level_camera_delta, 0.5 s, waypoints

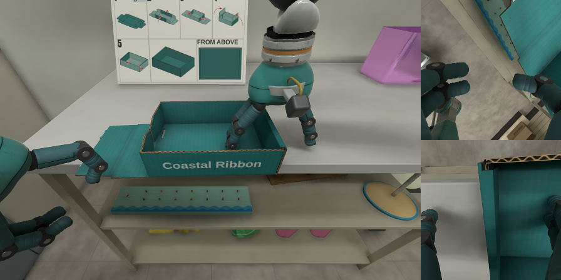R 110 213 250, 9 100 1, -100 9 -2, 126, tips 0 -75 146, 12 74 146, -12 74 146. L -184 227 141, 30 88 38, 55 -48 68, 47, tips 0 33 130, 12 -31 130, -12 -31 131. Base. Head 0 40. Camera 1036, 0 64 77, 100 0 0

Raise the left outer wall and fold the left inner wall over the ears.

R505514499499501491491t500501499i500489504m500494503 L505519499506505495499t500499500i500500500m500500500 B500500500
